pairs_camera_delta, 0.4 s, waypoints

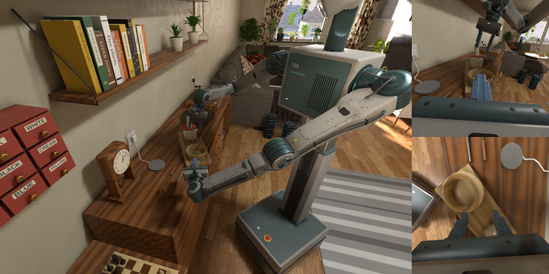R -72 -55 1203, -23 87 44, -94 -32 13, 49. L -55 121 981, -8 -51 85, 100 -6 6, 0. Camera 817, -1 -84 -55

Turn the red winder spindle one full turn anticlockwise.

R: position x=-29 y=-87 z=+53 rotation rx=+5.4 ry=+12.2 rz=-4.7 grip=+25 | L: position x=+0 y=+0 z=+0 grip=+1
